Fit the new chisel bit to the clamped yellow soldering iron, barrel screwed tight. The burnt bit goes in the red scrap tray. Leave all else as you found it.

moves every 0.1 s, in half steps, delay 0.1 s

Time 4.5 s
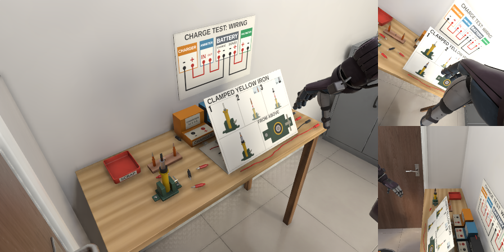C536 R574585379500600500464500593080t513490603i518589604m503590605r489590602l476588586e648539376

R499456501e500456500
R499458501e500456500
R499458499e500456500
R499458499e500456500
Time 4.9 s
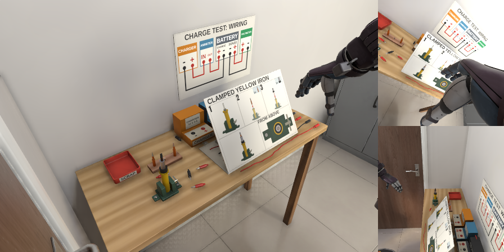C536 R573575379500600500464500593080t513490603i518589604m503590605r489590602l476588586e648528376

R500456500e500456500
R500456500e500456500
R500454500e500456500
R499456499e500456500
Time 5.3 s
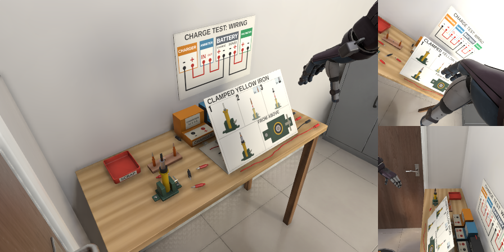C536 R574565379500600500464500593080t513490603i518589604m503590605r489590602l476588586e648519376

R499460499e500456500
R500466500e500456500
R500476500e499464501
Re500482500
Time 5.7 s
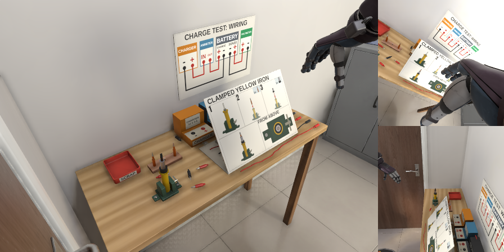C536 R574558379500600500464500593080t513490603i518589604m503590605r489590602l476588586e648511376

hold
hold
hold
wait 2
Rr500495501l500499500
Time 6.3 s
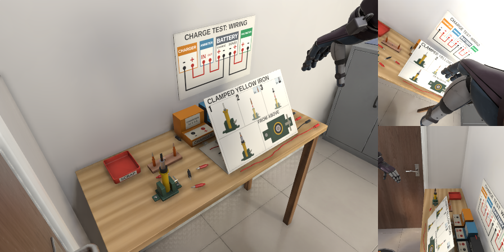C536 R574558379500600500464500593080t513490603i518589604m503590605r489590602l476588586e648510376

Ri501500500m501500500r500472498l501485506
Ri502500500m502500500r501448478l504459500
Rr502453460l506447479
Rr501474458l504463462
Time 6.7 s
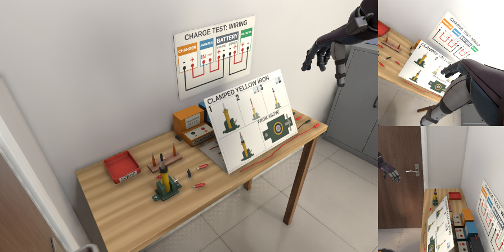C536 R574558379500600500464500593080t513490603i519589604m505590605r491548592l479558591e648510376

Rr500493477l501486466
Rr500499493l501499484
Rr500500498
R499496501t500510501i500487501m500489500r501501496l501500497
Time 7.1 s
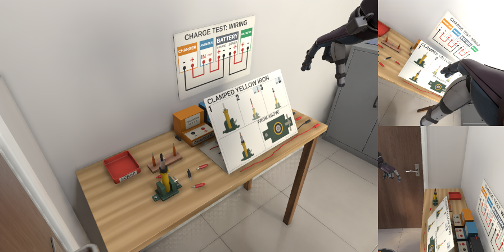C536 R574558379500600500464500593080t513489603i520589604m505590605r491533559l482532553e648510376

R499488501t500512501i500485501m500488500
R499486499t500513501i500487500m500488500e503496489
Rt500512500i500490500m500488500
Rt500506500i500495500m500490500
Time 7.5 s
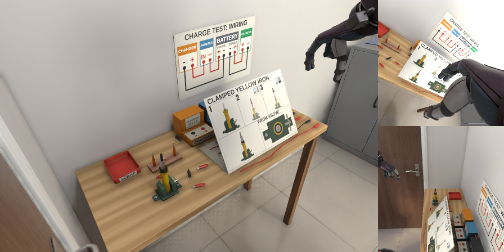C536 R573556379500600500464500593060t513502605i520574605m505577605r492534555l482533550e648510375

R500500500t500505500i500495500m500495500
Rt500504500i500499500
Rt501518498i500492499m500493498r500500499l500500498
Rt500505500i500497500m500496500r499500500l500500499
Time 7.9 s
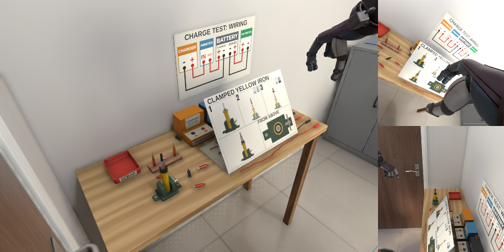C536 R574556379500600500464500593047t513510605i520568605m505569605r492534555l482533550e648510374

R497502497497502503500t501517497i500491499m500490498r500500498l500501499
R493508493490504507500t499493501i500504501m500503501r500500501l500500501
R488516487480508510500i500504500r500500501
R484524479469514517500t499489501e501502513
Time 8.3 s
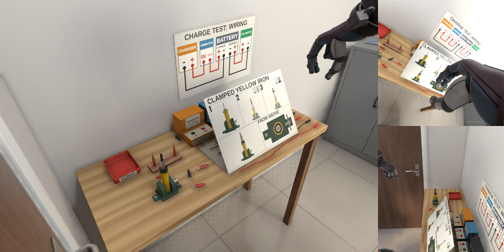C536 R572558377496600493467505594037t513516605i520566606m505566605r492534555l482533550e648510376

R480530472458520522500t500495500m500502500e503502516
R478532463448528526500e504504523
R474532456436538528500e503508530
R471528453423548529500e504512534
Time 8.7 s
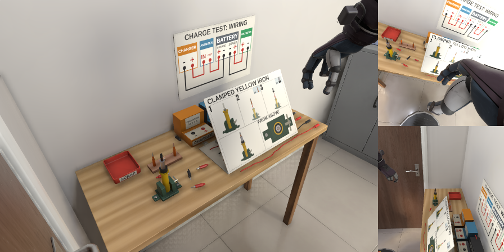C536 R567564369474589462482534592044t512511605i520567605m505568605r492534556l482533550e649511380

R469522453414558527500e505514539
R467512454404570522500e505516544
R465502461393582516500e505518547
R464496475385590509500e506520548
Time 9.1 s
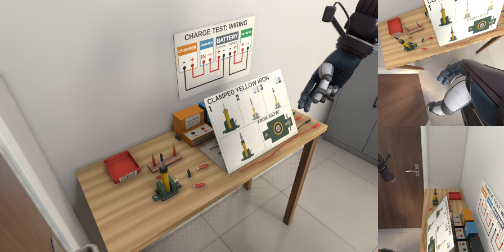C536 R559565359437547438509583554044t512511605i520567605m505568605r492534556l482533550e649514388

R463494495377600501500
R467494517372604492500
R471500537365608484500
R477512555361612477500
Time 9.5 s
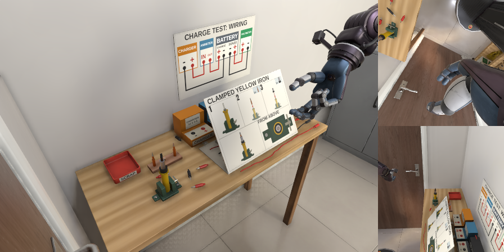C536 R551563363403507477517589458044t512511605i520567605m505568605r492534556l482533550e651519397

R485528573360614473500
R496542582363614470500
R509560588366614470500e510538547
R525574588373612472500e509536543
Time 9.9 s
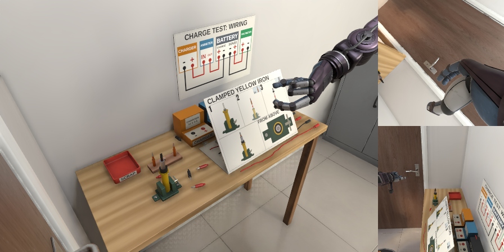C536 R550570379411531534473524407044t512511605i520567605m505568605r492534556l482533550e652524405

R537584583380610474500e511536539
R550592576389610476500e508534536
R560596567402608478500e508532530
R569592556416604479500e508530527
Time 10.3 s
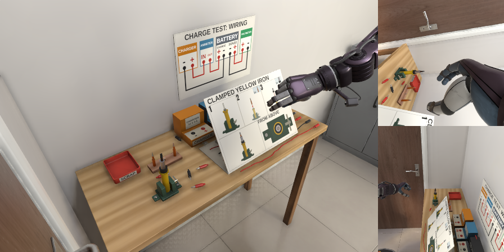C536 R562592397459582539410470469044t512511605i520567605m505568605r492534556l482533550e655533416

R575588545427598479500e509528525
R576578534440590481500e505526520
R574568525454580482500e505522517
R568558519464570484500e504520513
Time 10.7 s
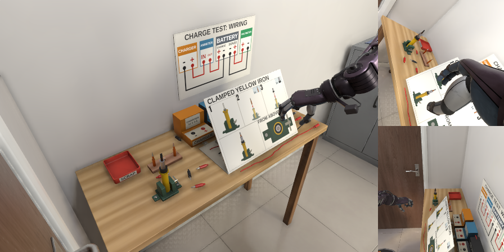C536 R577608404486598516408481536044t512511605i520567605m505568605r492534556l482533550e656538420

R557546513475558487500e502516511
R548534508482546489500
R534522505489532491500
R520512501495518494500
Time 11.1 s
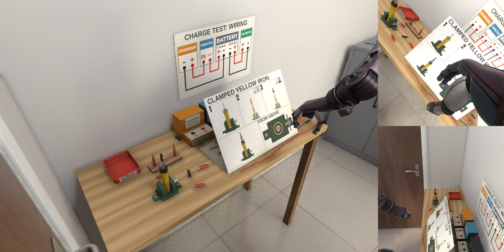C536 R590617406498600501430498571044t512511605i520567605m505568605r492534556l482533550e657543423

R507506499
hold
hold
hold
hold
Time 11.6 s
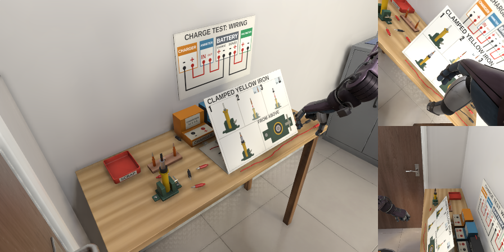C536 R591618406500600500432500573044t512511605i520567605m505568605r492534556l482533550e657543423

hold
R497498497
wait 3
B501502500
B503507502
R497500497 B507515504
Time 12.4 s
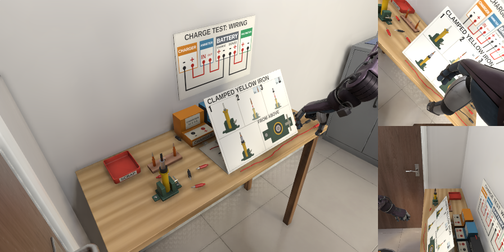C536 R590618406499600500432500573044t512511605i520567605m505568605r492534556l482533550e656543423

B511525507
B516534509
B519542511
B522548513
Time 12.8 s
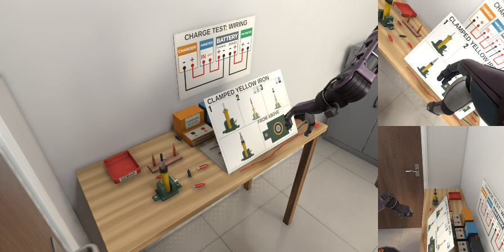C536 R579618406499600500430499572044t512511605i520567605m505568605r492534556l482533550e644543423

B524554515
B527559516
B528563517
B529565517
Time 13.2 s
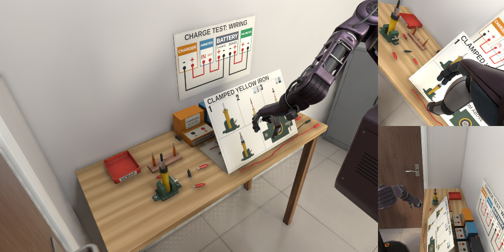C536 R552618405499600500427500569044t512511605i520567605m505568605r492534556l482533550e617543425

B530567518
B530566518
B529565518
B528561516
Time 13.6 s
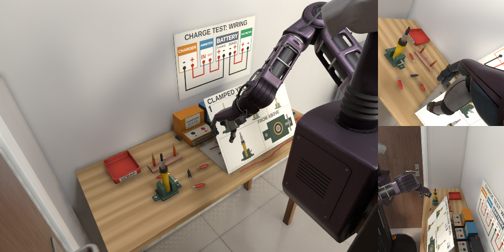C536 R513618401500600500424500565044t512511605i520567605m505568605r492534556l482533550e574543425

B525556515
B523551514
R503498498500502500500 B520545512
B517538510
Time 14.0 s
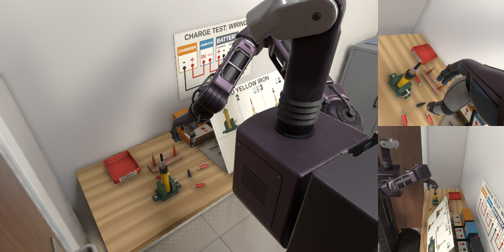C536 R485618397500600500421500561044t512511605i520567605m505568605r492534556l482533550e546542423

R502498499500500500500 B514530508
R506498498 B510521506
B506512503
hold
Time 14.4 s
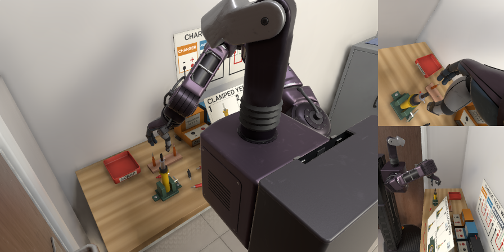C536 R471618394500600500420500560044t512511605i520567605m505568605r492534556l482533550e533542422

hold
hold
hold
hold
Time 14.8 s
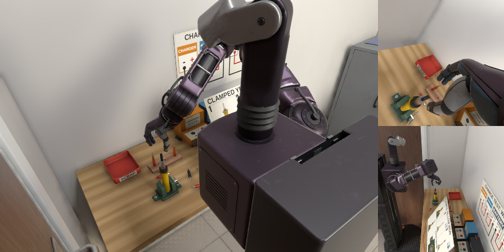C536 R471618395500600500420500560044t512511605i520567605m505568605r492534556l482533550e533542423

R500516496500526500500t500501500
R503534493500554500500t500507499i500498500m500498500r500500499e434486458
R503546493500572500500t500501500i500500501m500499500r500500499e410474431
R500548496502578499500t500507499i500497500m500496499l500500499e414506447
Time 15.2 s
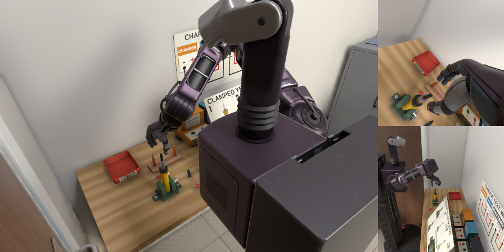C536 R472621394500600499432500573042t513513604i520567605m505568605r492534556l482533550e527542420

R499550498502580499500t500498500i500499500m500499500r500500501l501500500e422548475
R500552500500582500500r500500501e427550472
R500552500500580500500e433530456
R501550497502580499500e440524452
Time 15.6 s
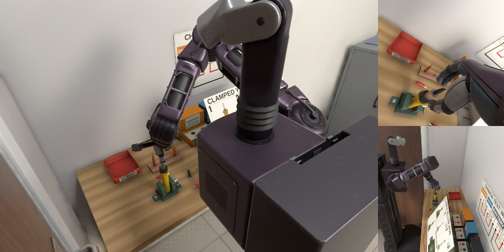C536 R472633394500600499488501599039t512514604i520565605m505566605r492534556l483533550e508548409

R500544496502572499500e451528462
R500536496500558500500e465524474
R500522500500536500500
R500508500
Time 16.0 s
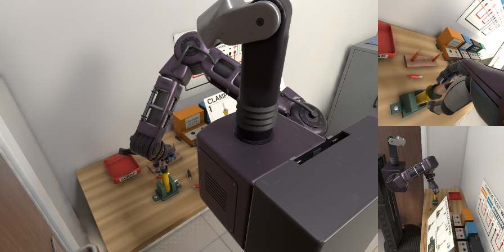C536 R471641394500600500531500595040t512513604i520565605m505566605r492534556l483533550e501552404

hold
hold
hold
R502500499t500512500i500488500m500488500
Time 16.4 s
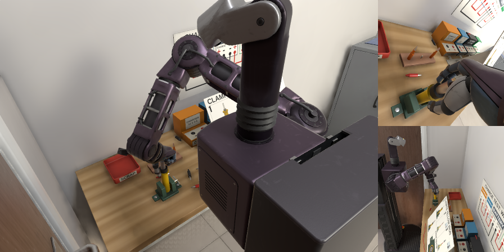C536 R471642394500600500537500593040t512513604i520565605m505566605r492534556l483533550e500553403

R503502501
R503500501500498500500t500511500i500488500m500488500
R502500499500496500500t500510500i500498500m500497500
R501500497500494500500t501515495i499492497m500493496r500500499l500500499
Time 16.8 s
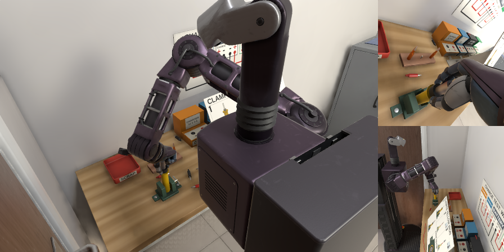C536 R472642394500600500535500594021t513522605i520555606m505556606r492534556l483533550e500553403

R501500497500494500500t504531486i498484493m499485492r500500497l500500498
R502500499500494500500t506540476i497477490m499478488
R502500499500494500500t505539477m499479489l501500498
Rt504540476i494478491m500477489r500500498l501500498e502506508
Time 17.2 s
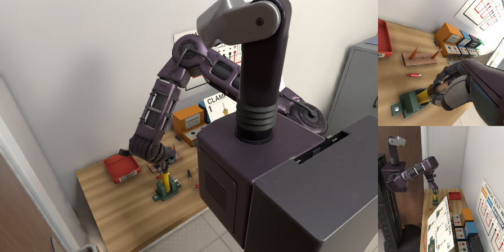C536 R471642394500600500531500595014t514525604i526549604m503556605r492534553l483533548e500553403

R503498501500494500500i491484493m501476488r500500498
R504498500500486500500m501475487r500500498l500500498
R507498500500476500500t506538477i493482492r500500498l500500498e509500511
R506498501500468500500
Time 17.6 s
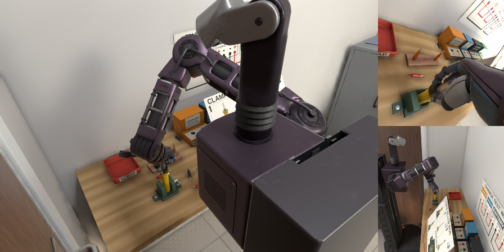C536 R471642394500600500524500597014t514526604i525549604m503556605r492534551l483533546e501553404

R503498501500462500500i491482491r500500498l500501498e516504523
R503498501500460500500
R503500501500460500500e520508528
R500498500500454500500i490481491r500501499l500501499e524510532
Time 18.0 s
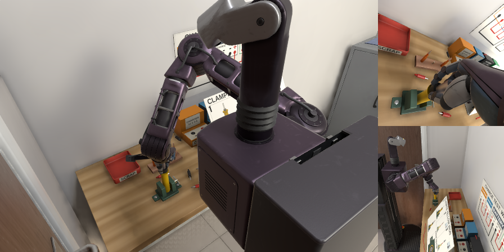C536 R472642394501600500495500600012t520526604i527549604m502553605r492533549l482534544e504554409

R500498500498446501500e532516541
R499498498498436501500t495538477i491479489m502479487r500501499e542518549
R500500500499426503500
R499500498499410503500t491535479i495475488m503479487r499501499l500501499e557488540
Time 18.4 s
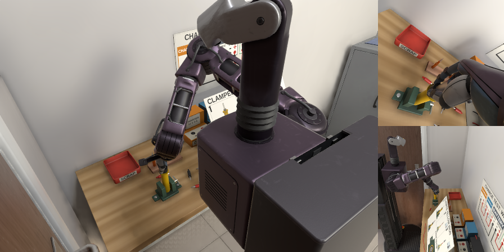C536 R472642394501600500460500592011t524529603i521554605m501552605r492534548l482534543e509557416

R496498498498396501500
R496498498499390498500t494534479i496477490m503483490e578476539
R498498497497388499500t495537476i494475489m503479488r500501499e577476533
R499500498498388501500
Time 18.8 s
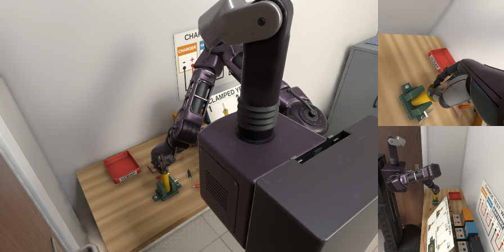C536 R472642394500600501406500533010t525530603i521553605m501552605r491535547l482535542e526552425

R499500498498390501500
R499500498500390500500t496536477i494477490m503477487
R499500498499390498500
R498500497499392498500t494534479i494478490
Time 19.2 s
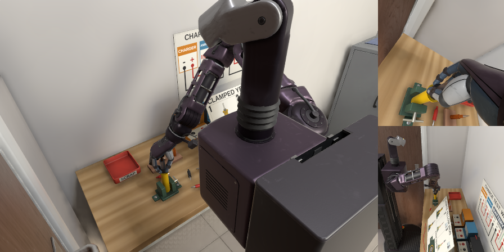C536 R472642394499600501410499457007t527531602i522552606m502551605r491536547l482535542e530547424

R500498496499392498500t493532481m502480489e466506486
R501498494499390498500t491530484i494479491m502482490e473536505
R501498494501390497500t490528485i495480491m502484490e478560518
R503500493501392497500t489527487i494482493m501484491e475578520
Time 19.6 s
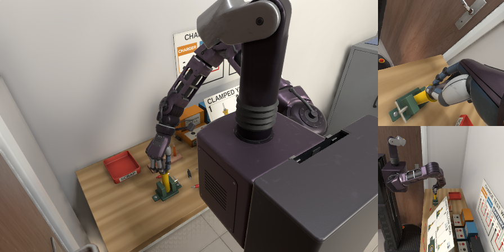C536 R471642394499600500466499406008t529530603i525550605m504551606r491536547l482535542e525553425

R504500495501390497500t489525488i492485494m501485491e469588514
R503500498502392499500t489524489m501486492e456572497
R502500499502390499500t490524489i495484494
R501502497502390499500
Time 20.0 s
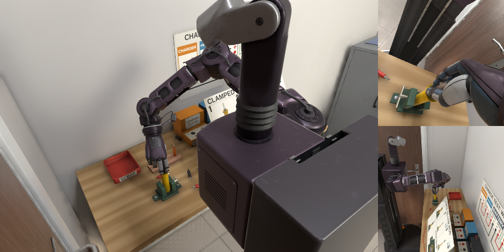C536 R472642394499600500541500409010t526530603i521553606m502553606r491536547l482535542e517567425

R498502497502390499500t493525488i496482493m502482490e414474426
R498500497502390499500t494528486m502481490e409432394
R498500497502398499500t494530484i495482492m501480489e421430387
R501500497502434499500i494482492
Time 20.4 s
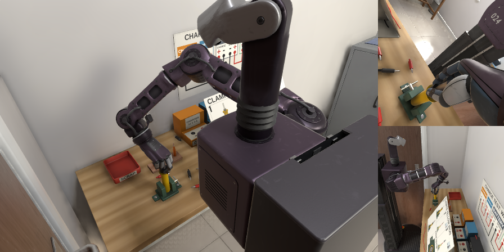C536 R472642394500600499589500455011t525529603i523552606m504554606r491536547l482535542e504562413

Rm500479488
R501500497501496502500i493483493
hold
hold
